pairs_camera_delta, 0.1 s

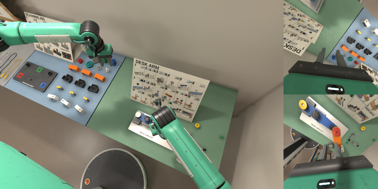R 100 172 749, 11 42 90, 93 -35 5, 25. L -184 -161 817, 11 42 90, -99 1 12, 37. Base. Camera 968, -11 -42 -90

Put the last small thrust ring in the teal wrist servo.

R: position x=+32 y=+22 z=-23 rotation rx=-0.2 ry=+0.0 rz=+0.0 grip=-24 | L: position x=+0 y=+0 z=+0 | base forward=+0 left=+0 turn_left=+0.0
